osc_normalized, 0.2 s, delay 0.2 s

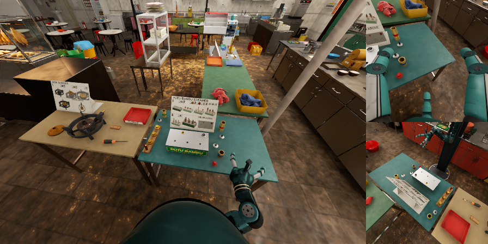R 394 -294 279, 68 -50 -53, -71 -62 -34, 148, tips 0 -84 153, 73 42 153, -73 42 153. Base. Camera 110 5 898, 69 4 -72, 6 -100 0

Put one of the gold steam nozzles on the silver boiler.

[0.050, 0.094, -0.056, 0.050, 0.087, 0.069, -0.80, 0.000, 0.075, 0.000, -0.062, -0.038, 0.000, 0.063, -0.038, 0.000, 0.000, 0.000, 0.000]
